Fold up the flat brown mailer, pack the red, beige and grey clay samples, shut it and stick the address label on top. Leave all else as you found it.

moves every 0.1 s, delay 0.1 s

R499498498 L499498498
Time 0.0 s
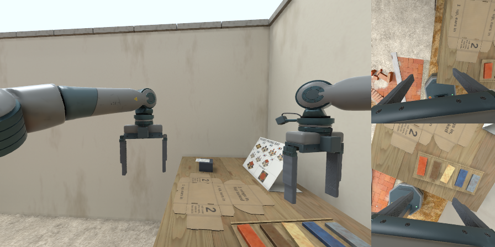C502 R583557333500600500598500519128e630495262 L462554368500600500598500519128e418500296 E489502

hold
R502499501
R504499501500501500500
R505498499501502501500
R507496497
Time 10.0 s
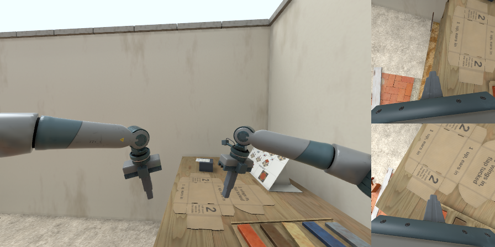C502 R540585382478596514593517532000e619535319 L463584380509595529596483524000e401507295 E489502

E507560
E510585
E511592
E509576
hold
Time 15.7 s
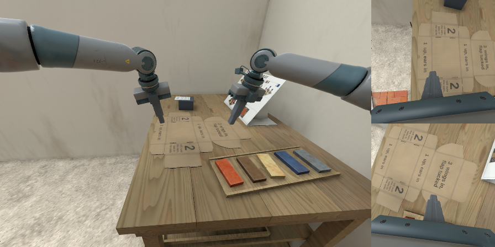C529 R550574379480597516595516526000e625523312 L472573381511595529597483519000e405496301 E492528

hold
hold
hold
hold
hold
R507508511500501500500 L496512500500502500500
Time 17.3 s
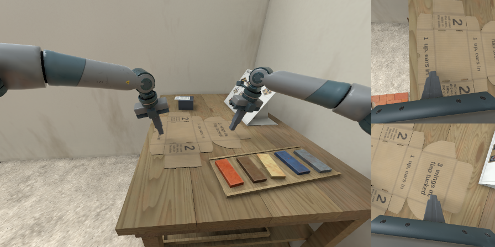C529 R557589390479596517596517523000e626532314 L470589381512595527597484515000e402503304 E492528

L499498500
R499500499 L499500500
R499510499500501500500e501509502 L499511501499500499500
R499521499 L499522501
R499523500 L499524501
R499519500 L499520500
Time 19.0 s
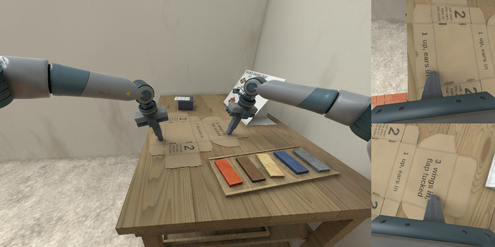C529 R555598396479596518596517522000e624535318 L468598381513595527597482515000e400508307 E492528

R462506553513500503500 L484508480
R459506553515500503500 L486507479
R456506552515500503500 L490507475
R453506549515500503500 L496507470
R451506544514500503500e466516522 L502507464
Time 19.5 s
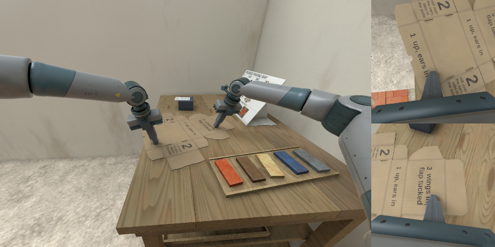C528 R541597415476591533596516525000e612536327 L464598374514596525597482516000e394506304 E492528

R447506539513500503500e464515521 L508507459
R445506533512500503500e463514520 L511507456
R448506525509500503500 L512507460
R455506519507500502500 L511507467
R469507511 L507507478
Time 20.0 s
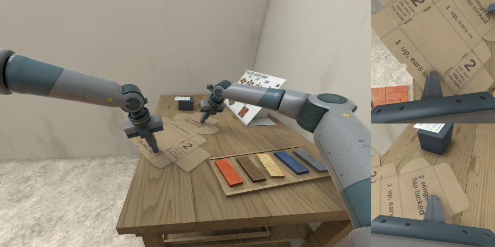C529 R522597428474584547595514527000e598537334 L467598359513596525597482516000e392500298 E492528

R481507506
R490507503
L501507494498501500500
hold
hold
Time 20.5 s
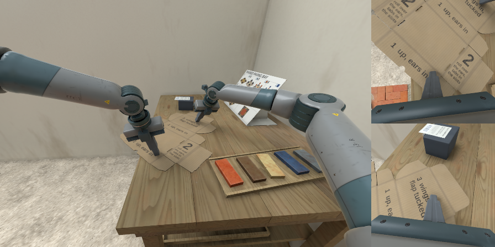C529 R517597430474583550595514528000e594537335 L469598355514596525597482516000e392499297 E492528

R490506503501500501500 L497507495e502508507
R481506504502500501500 L494507494e499508506
R466506507503500501500 L490507489
R452507509504500501500 L489507486
R443507515505499501500 L495507486
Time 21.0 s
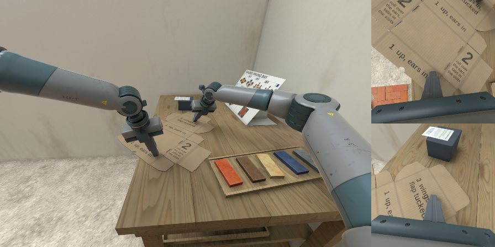C529 R511597431473581552595514528000e591537336 L467598354514596525597482515000e390498296 E492528

R440507520506499502500e448518516 L505507489
R442507528506499502500 L515507498
R446507535507499503500 L525507508
R452507537507500503500 L536507515
R458507534506500502500 L545507518e544513531
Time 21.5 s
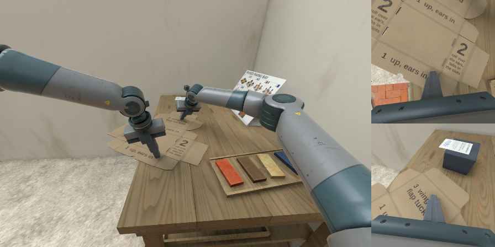C528 R490597441472576559595512530000e573539342 L471598353513596524597483515000e393497297 E492528

R466507524505500502500 L554507515e551511531
R471507514 L557507510e553510528
R475507505 L555507506e550511525
R478507500 L547507504
R483507499 L532507503
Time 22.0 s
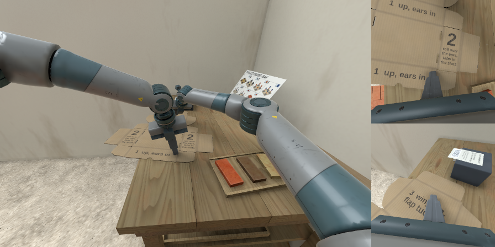C529 R479596448471572563595512530000e557543343 L490598357513596523597484516000e410497304 E492528

hold
hold
R495507500
hold
hold
R497490500 L504490500
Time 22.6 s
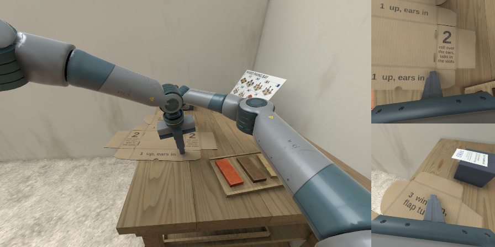C529 R476596448471571564595512530000e554543343 L496598358513596523597483515000e417497306 E492528

R499477496e498495500 L502476500
R509474480494500499500 L491473501
R522477458490501498500 L478477501501501499500
R531488441485502498500 L468487501e472507498
R535496435483502497500 L464494503500502500500e470510498
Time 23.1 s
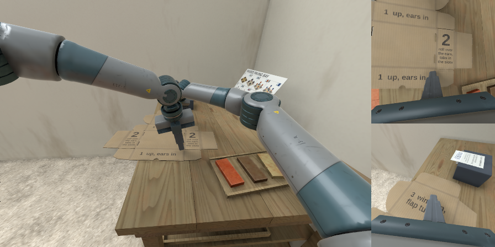C529 R478590442471575560595513529000e558537341 L494591357514596523597483515000e413495303 E492528

R537500433481502497500 L462498504e470512498
R537500432481501497500 L462499504500502500500e470514498
R537499431481501497500 L461498503
R537499430481501497500e539497492 L461497503500502500500
R538499430481502496500e538497490 L461498503
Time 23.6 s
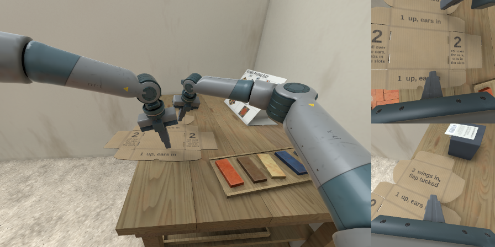C529 R492590416475587542596516524000e577530338 L479591358515596523598482513000e400497299 E492528

R536499434481502496500 L464498503
R527499451486501497500 L474499502500501501500
R515499471 L485498501
hold
hold
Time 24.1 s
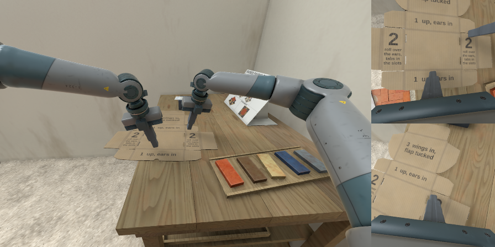C529 R504590395479595524597516519000e590527333 L467591360515596522598482511000e391499296 E492528

R501498498499500500500
hold
R500500499 L500500500
R500507499 L501507499
R500515499 L502515498
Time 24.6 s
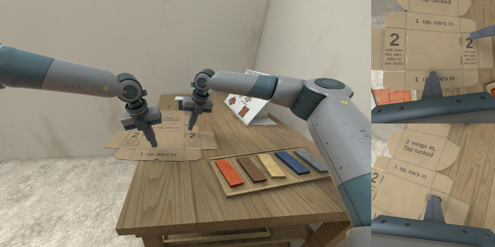C529 R504590394479595523597516518000e590527333 L466591360514596522598483511000e390499296 E492528

R500517499 L501517498
R500516500 L501516498
R500512500 L500512499
R500510499 L500510499e503512510
R500506499 Le503510509
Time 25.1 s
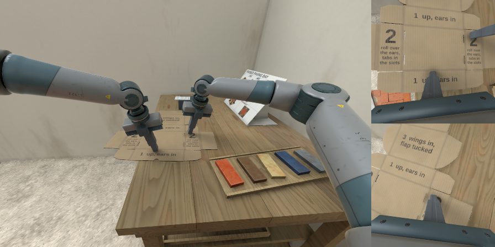C529 R504597394480595523597516518000e591530334 L467597359514596522598483511000e390502297 E492528

hold
hold
hold
R500505499 L505505494
R500507501 L512506488
R504507508501500500500 L529507484
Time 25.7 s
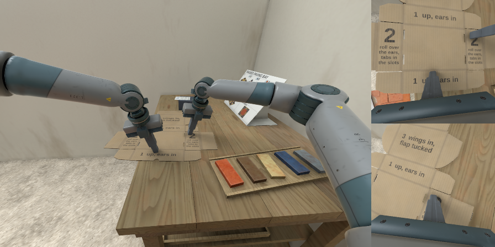C529 R504598394479595523597517518000e591531334 L467598360514596523598483511000e391502298 E492528

R510507517503500500500 L545507484e536502520
R519506522504500501500 L559507489e548503525
R528507523e516515498 L564507494e554505527
R534507521503500501500 L566507499e557509528
R536507520 L564506501e557511526
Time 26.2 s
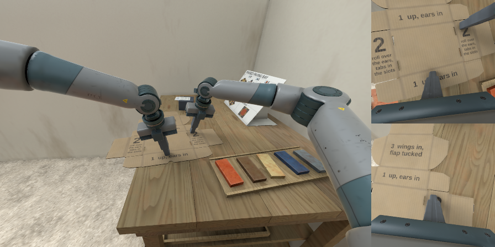C529 R509598400479594526597517519000e594532335 L482598356514596523598483511000e403498303 E492528

R537507516 L558506502e552513523
R534507512 L549506502e544514520
R525507507500501499500 L533506501e530513515
L522507501
R510507502
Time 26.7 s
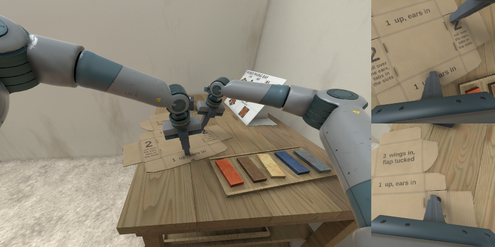C529 R521597405477593528596518520000e602533332 L502598356513596523598484511000e421498308 E492528

hold
hold
hold
R504490501 L504490501
R505476502500500498500 L500475503
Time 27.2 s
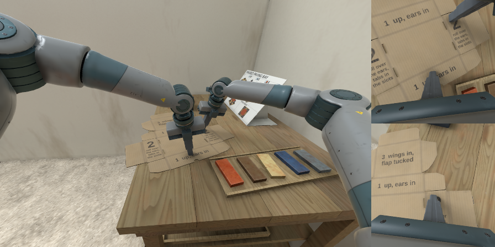C529 R522597405477593528597517520000e603533331 L504598356514596523598484511000e423498308 E492528

R506470510501498497500 L482470514501497501500
R506471516503496495500 L461472525503493504500e485497496
R507479522504494494500 L444481534504491506500e484500497
R507485526505493493500 L437487540504489508500
R510489528505492493500 L435489542504489509500
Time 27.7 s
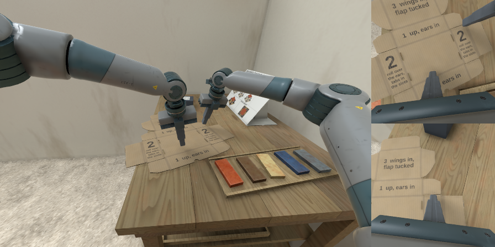C529 R525589410481594529596512524000e599530331 L493590363508596526598487517000e418495305 E492528

R509489528506492493500 L435489542504489509500
R510488528506492492500 L435488541504489509500
R509489527505493493500e483504507 L434489541504489509500e491510505
R507494523504494494500 L434489541504489508500e494511506
R506501517504496495500 L436491540504489508500
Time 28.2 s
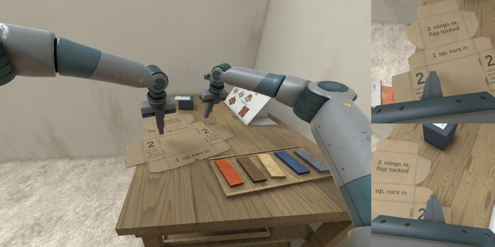C529 R529585421487593534594501535000e593528333 L468586380493595530595497531000e412496303 E492528

R504508510 L449500532504491507500
R502511505 L464510522503494505500e495523514
L480512512502496503500e496522514
R500504500 Le497519512
L497502501501499501500
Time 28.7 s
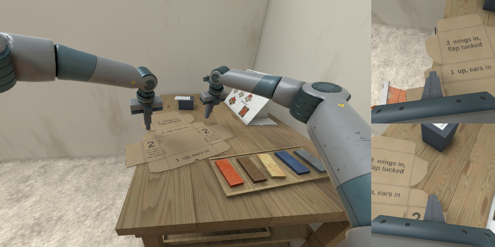C529 R530589424489593536593497537000e591529333 L451588390483593532592503540000e410499304 E492528

hold
L500499499
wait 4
L500499499
hold
hold
R501510499500499500500 L500510498
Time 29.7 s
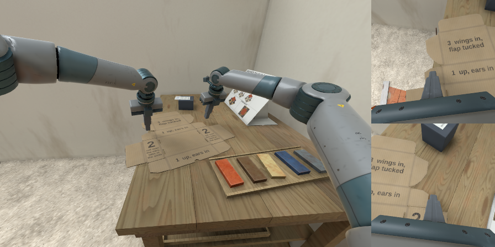C529 R530589424489593536593497537000e591529334 L451589391482593533591503540000e409500305 E492528

R503520498499499500500 L500520496
R503524498 L500524496
R502519499 L500519498e497523513
R501513499 L500513499e496523512
R500509499 L499509499e495524512
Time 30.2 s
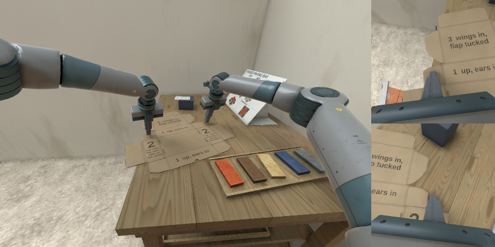C529 R531596424488593535592497538000e592533334 L451595390482593533591503541000e409502306 E492528

R500506499 L499506499e496520510
Le498517509
R500501499
L499502500500500500500
hold
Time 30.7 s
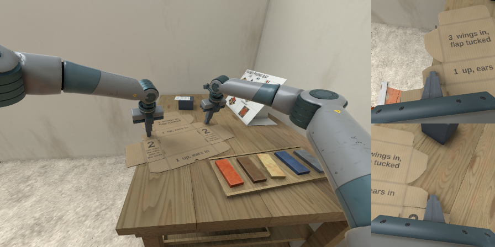C529 R531598424488593536592497538000e593534335 L451597390482593533591503540000e407506308 E492528

hold
L499503500
R499501499 L499504500
R496500498 L499505500
R493500497
R490499496
R488499495
hold
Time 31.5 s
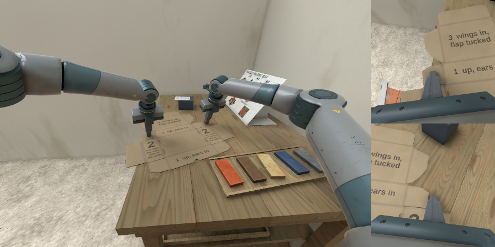C529 R530598424489593536592496538000e592534335 L451597390482593533591503540000e407506308 E492528

R494498497
R494492498499499502500
R494485497499498503500
R492477497499498504500
R489472496498498505500e496497501
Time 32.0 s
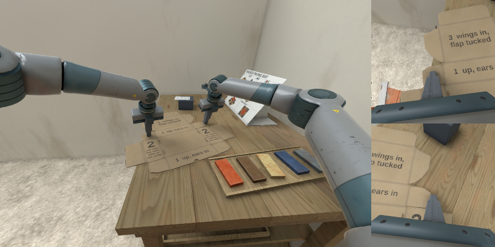C529 R529597423488593535592497538000e592534335 L451597390482593533591503540000e407506308 E492528

R483469494497497506500e494497501
R477467491497497507500
R469469488497496507500
R463474485497496508500
R458483483496496508500
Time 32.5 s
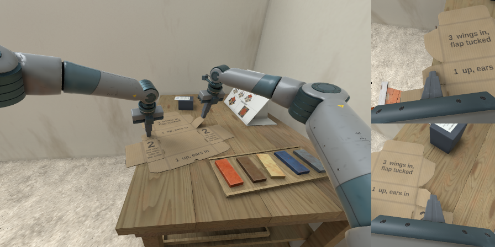C529 R523585421481593532591505541000e590529334 L451597390482593533591503540000e407506308 E492528

R457492483496497508500
R459502483497497508500
R461512483497497508500e496520506
R466522485497497507500e497525507
R471528487497497506500e497526507
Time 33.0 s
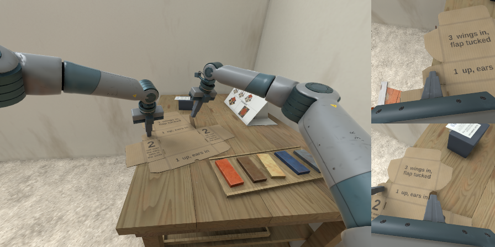C529 R508583415470591527588516545000e586530336 L451597390482593533591503540000e407506308 E492528

R478530490498498505500
R484529493 L499503500
R490521496 L499496500
R495513498 L497489499
L487488495
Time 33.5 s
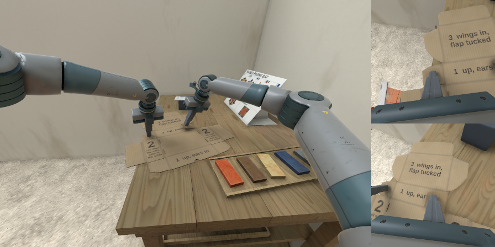C529 R499594411463590524586523547000e586536337 L451597390482593533591503540000e407506308 E492528

L475491489
L465497484
L462502483
L471507488
L484511493
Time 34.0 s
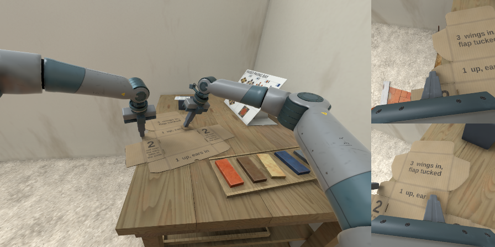C529 R499595411463590524585523547000e586537337 L442595386482593533591503540000e398504303 E492528

L497509498
L504504501e508510510
L508500503
L509497504
hold
